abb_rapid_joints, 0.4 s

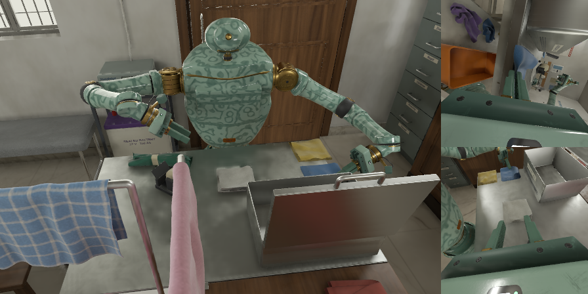R joints 115 70 -85 118 151 -65 -35, 481 -158 197, 7 82 -57, 99 1 14, 40. L joints 18 62 6 86 154 -95 30, 503 398 12, 30 -85 -42, 2 -44 90, 4. Torso joints 167. Base. Camera 1332 -43 769, -81 0 -59, 2 100 -3
T_ROB_R: MoveAbsJ [114.9,69.7,-84.6,118.4,151.2,-65.5,-35.4], vmax, fine, tool0;
T_ROB_R: g_MoveTo 40.0;
T_ROB_L: MoveAbsJ [17.5,61.5,5.9,85.9,153.6,-95.2,30.3], vmax, fine, tool0;
T_ROB_L: g_MoveTo 3.8;
Set_torso [167.0];
Set_base [0.0,0.0,0.0];

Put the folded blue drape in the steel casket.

T_ROB_L: MoveAbsJ [16.3,63.7,7.4,89.6,152.6,-93.2,32.4], vmax, fine, tool0;
Set_base [0.0,-0.1,0.0];
